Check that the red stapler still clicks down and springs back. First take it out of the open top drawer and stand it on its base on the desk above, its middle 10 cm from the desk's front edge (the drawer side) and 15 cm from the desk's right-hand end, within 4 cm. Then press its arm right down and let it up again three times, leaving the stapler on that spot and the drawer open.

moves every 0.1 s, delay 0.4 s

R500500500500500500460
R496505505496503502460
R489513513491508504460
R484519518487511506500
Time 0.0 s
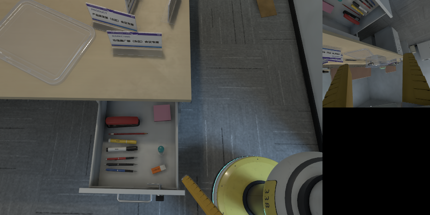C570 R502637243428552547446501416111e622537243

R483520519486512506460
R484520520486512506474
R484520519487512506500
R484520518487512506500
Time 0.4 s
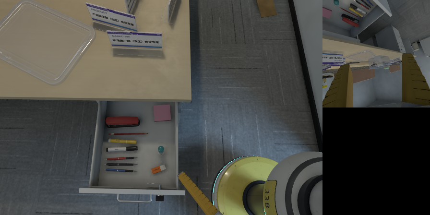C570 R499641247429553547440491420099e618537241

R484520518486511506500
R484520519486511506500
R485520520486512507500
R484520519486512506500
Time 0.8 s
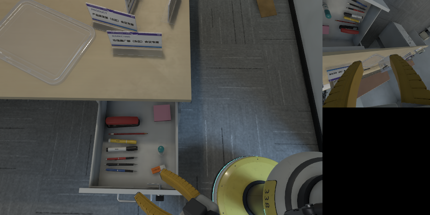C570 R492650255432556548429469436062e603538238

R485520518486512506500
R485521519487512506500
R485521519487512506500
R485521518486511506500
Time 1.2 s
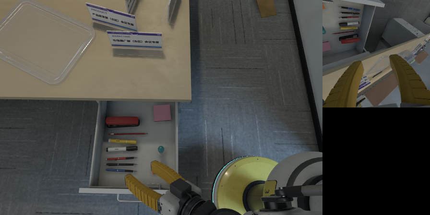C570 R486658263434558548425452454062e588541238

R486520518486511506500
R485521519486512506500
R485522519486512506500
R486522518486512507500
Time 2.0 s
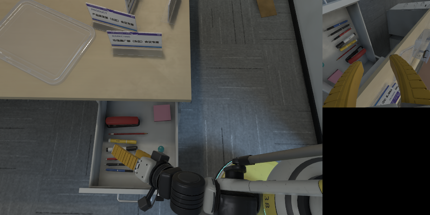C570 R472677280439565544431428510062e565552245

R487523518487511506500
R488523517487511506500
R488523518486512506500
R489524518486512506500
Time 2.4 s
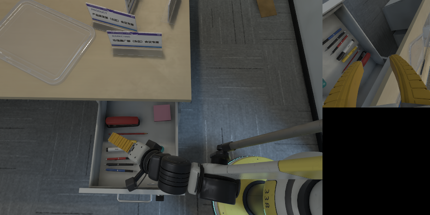C570 R466687288439568541443427536062e556559251

R489525518486511507500
R490524517486511507500
R491525517486512506500
R492525517486511506500
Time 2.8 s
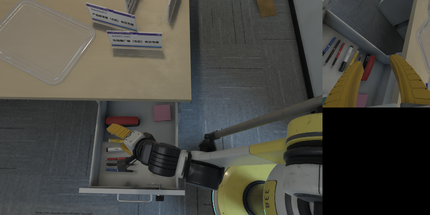C570 R460698296439570538458432560062e548568258

R492526517486511506500
R492527517488511506500
R492529517489509505500
R493530517492506503500
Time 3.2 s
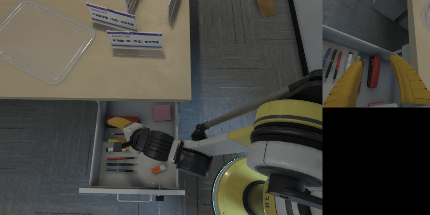C570 R456709304438571533477443579062e543578265

R495528517497503501500
R497520511
R499509505
hold
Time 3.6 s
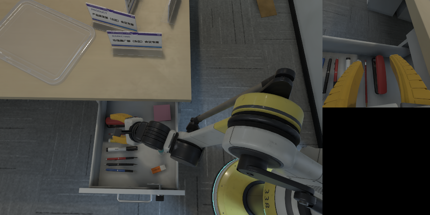C570 R453721311436571530494457590062e538590273

hold
R499502501
R497510505
R495519510
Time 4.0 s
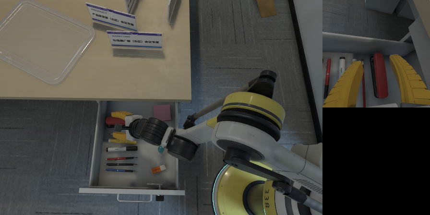C570 R452728315437571530495458591062e536598276

R494524514
R494526514
R495524512
R497521510
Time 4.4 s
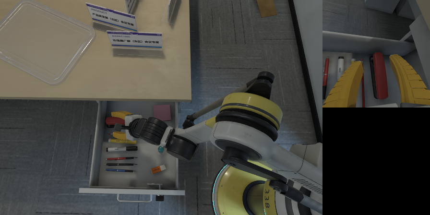C570 R451731317437571530495458590062e535600277

R500517508
R501514506
R501511504
R501509503
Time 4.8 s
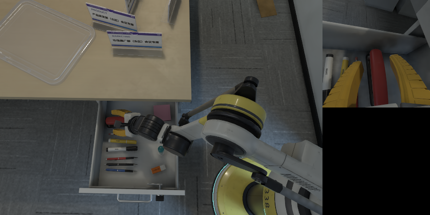C570 R448741322437571530495458590062e534611281

R500506502
hold
hold
R500500500500500500460
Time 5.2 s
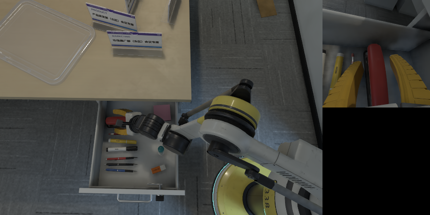C570 R449747325437571530495458590062e534617283

R500500500500500500460
R500500500500500500460
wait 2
R500500500500500500460
R500500500500500500468
hold
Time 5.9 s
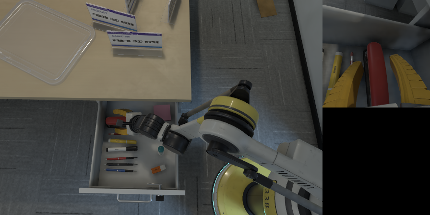C570 R449748325437571530495458590062e534619283

hold
hold
R501490496
R502479492
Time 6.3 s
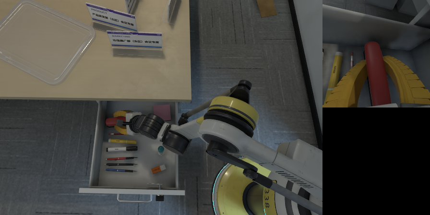C570 R449748325437571530495458590028e534619283

R504469489
R504462487
R506454485
R508449485499500500500
R509447486498500500500
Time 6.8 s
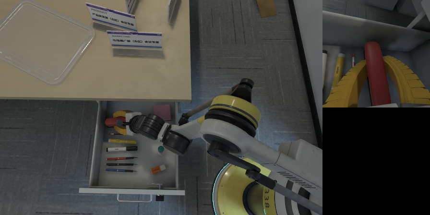C570 R449744324437571530495458590028e534615282

R510447488497500500500
R513445491496500500500
R516447497496499501500
R519450505497499501500
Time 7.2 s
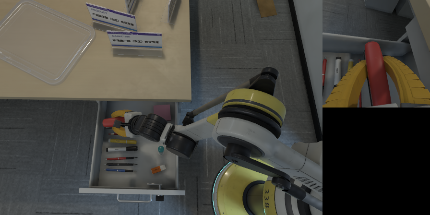C570 R452725317437572530495458591028e537595277

R522453513497500500500
R525461524496500500500
R527470535496500500500
R526483544497500500500
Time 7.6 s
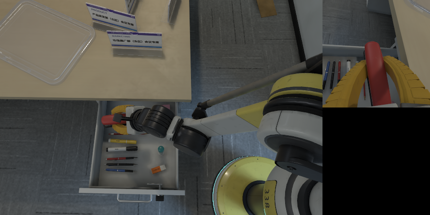C570 R456705314438574526495463593028e549573273

R525494548497500500500
R523503550497501500500
R520509548497501500500
R516511542497500499500
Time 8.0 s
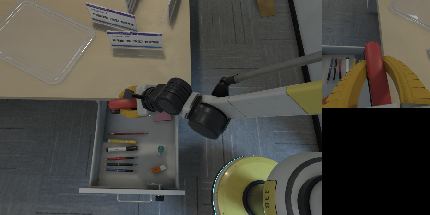C570 R468685323438575521494469595028e564560274

R513511535498500499500
R510509526
R507507519
R504504511
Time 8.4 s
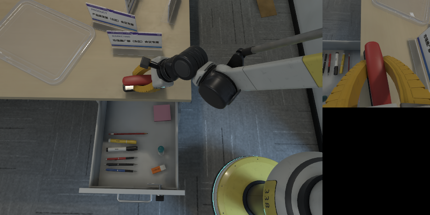C570 R478685344437576517494474596028e570562285

hold
hold
R500503500
R500507500
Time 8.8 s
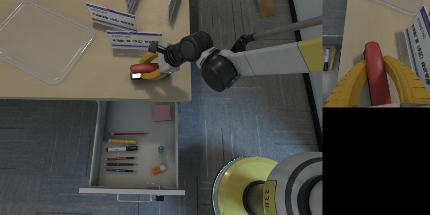C570 R482689356438577515494476597028e571567292

R500507500
R500505500
R500503500
hold
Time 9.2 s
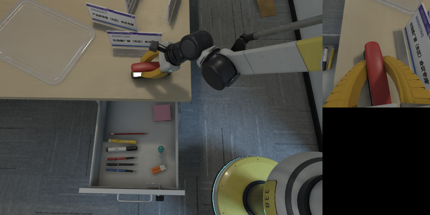C570 R483690357438577516494476597028e570568293

hold
hold
R500500500500500500527
hold
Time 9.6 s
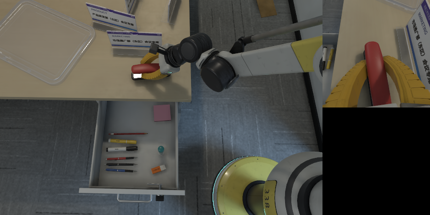C570 R483693357438577516494476597028e569569294

hold
hold
hold
hold
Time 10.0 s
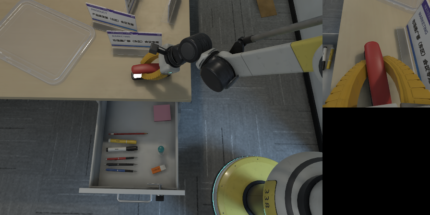C570 R483693357438577515494476597027e569569294

hold
hold
R503496499500501500500
R508487498501502501500
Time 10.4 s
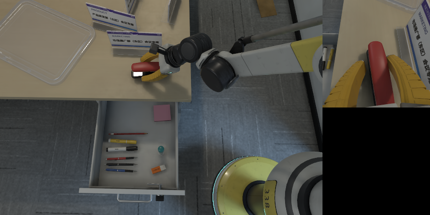C570 R483693357438577515494476597056e569569294

R508477497502504504500
R503469497503508508500
R493468498504511510460
R481474500504512511460
R475485503503510510460
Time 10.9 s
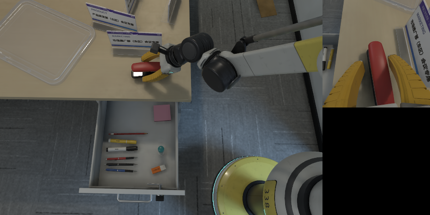C570 R483692357438577516495476597056e571567293

R477497505503508508500
R484502504503506506500
R493503501501503503460
R499501500500501501475
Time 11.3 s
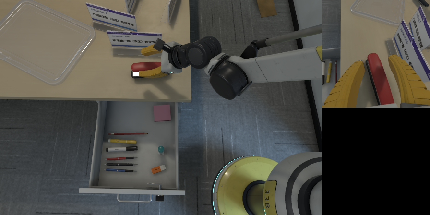C570 R481678356432567530513471595056e573560286

hold
hold
hold
hold
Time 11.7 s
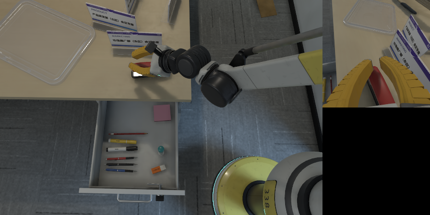C570 R474677358429560538524470592017e569563286

hold
R496505505
R492511509
R493513507
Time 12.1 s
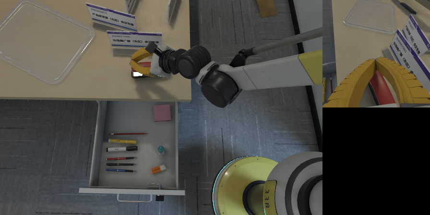C570 R474677357429560538524470592000e569563286

R497512502
R498514500
R497518501
R497521501
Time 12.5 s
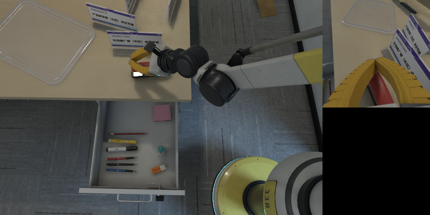C570 R473680359429560538524470592000e567566288

R497519501
R497517501
R497516500
hold
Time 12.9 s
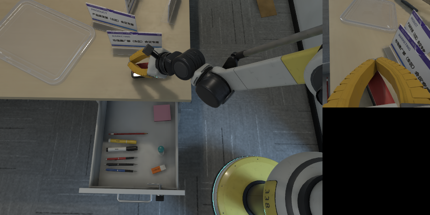C570 R471685360429559538524470592000e564570290

hold
R498515500
hold
R498513500
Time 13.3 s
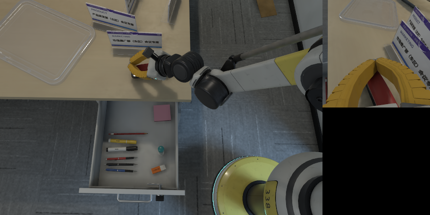C570 R471688360428558538525470592000e563573292

R500506499
R501497499
R502489500
R502486500
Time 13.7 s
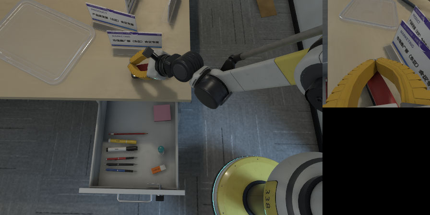C570 R471688360428559538525471592000e563573292

R501490500
R501495500
R499505500
R498514500
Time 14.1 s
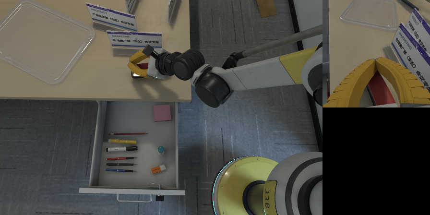C570 R472684360429559538524470592000e565570290

R496521500
R496523501
R497520501
R497517501
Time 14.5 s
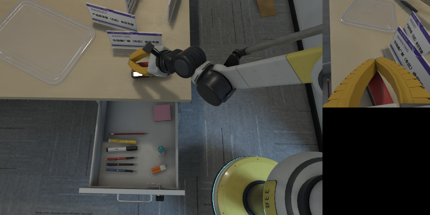C570 R472682360429560538524470592000e566568289

R497517500
R498514500
R499506499
R501497499
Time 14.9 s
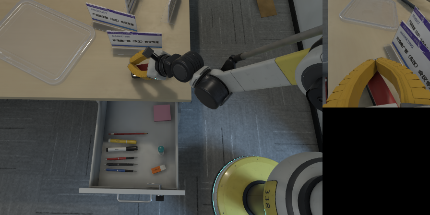C570 R471688360429559538525470592000e563572292

R502489499
R502486500
R501490500
R500496500
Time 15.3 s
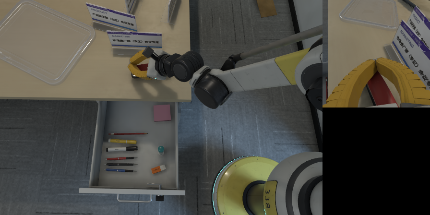C570 R471688360429559538524471592000e563572292

R499505500
R498514500
R497521500
R497523500
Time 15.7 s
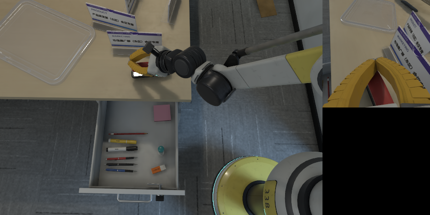C570 R472682360429560538524470592000e566568289

R497520501
R498517501
R498517500
R498514500
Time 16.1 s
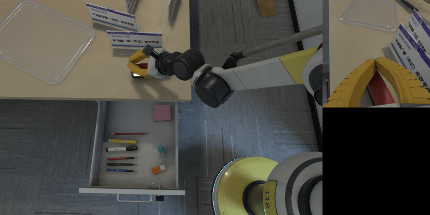C570 R471686360429559538524470592000e564571291

R499506499
R501497499
R502489499
R502486499
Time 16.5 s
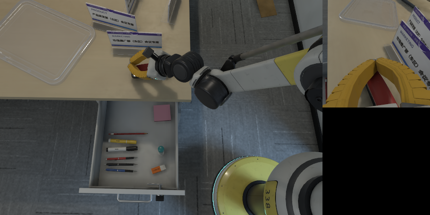C570 R471688360428558538525470592000e563573292

R501490499
R501494499
hold
hold
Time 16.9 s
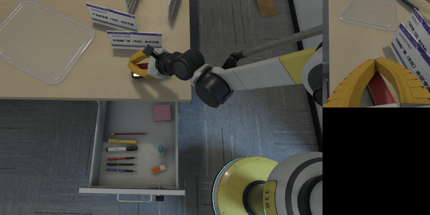C570 R472684360429559538524470592000e565570290

hold
R506487497
R513474493500500500540
R522464488501500500540
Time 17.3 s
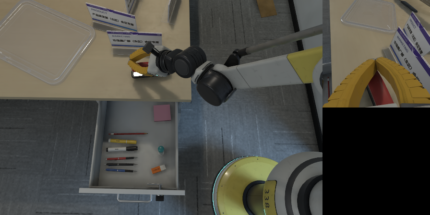C570 R472681360429560538524470592000e567567289

R527462486501500500540
R531463484500500500540
R533466483500500501540
R529471485500500501540
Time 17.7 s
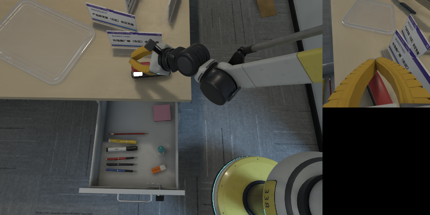C570 R475675359429560538524470592000e570562286

R524478487500500500540
R513488492500500500540
R504496498500500501530
hold
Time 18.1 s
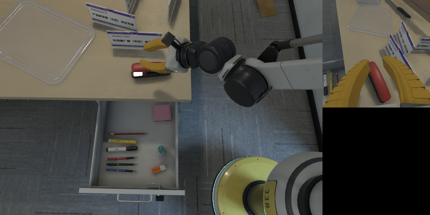C570 R488660352429560538524469592040e584549274

hold
hold
R500501500
hold
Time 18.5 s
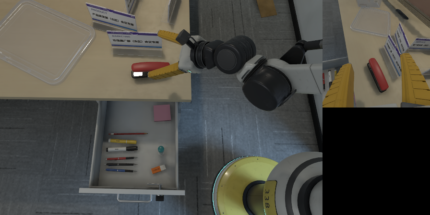C570 R494653348429560538524470592110e591544268

hold
hold
hold
hold
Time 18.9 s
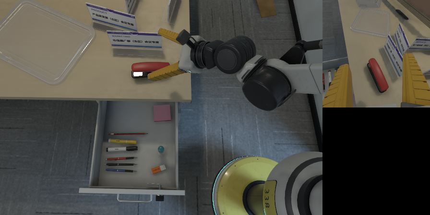C570 R494654348429559538524470592110e591544268

hold
hold
hold
hold
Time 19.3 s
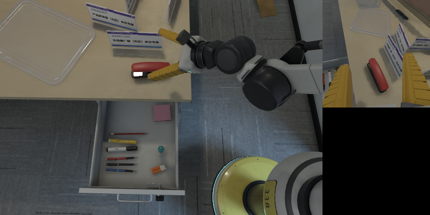C570 R494654348429559538524470592110e591544268

hold
hold
hold
hold
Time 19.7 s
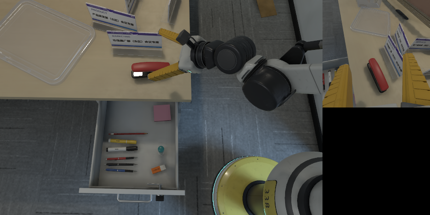C570 R494654348429559538524470592111e591544268

done
